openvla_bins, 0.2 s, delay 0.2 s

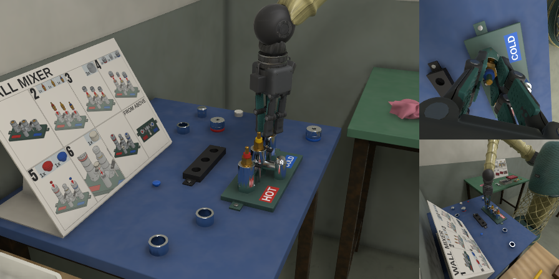R 138 -33 1048, 1 89 45, 52 38 -77, 16. Camera 1390, -1 -89 -45

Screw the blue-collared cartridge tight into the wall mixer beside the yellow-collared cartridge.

128 128 128 127 62 95 71
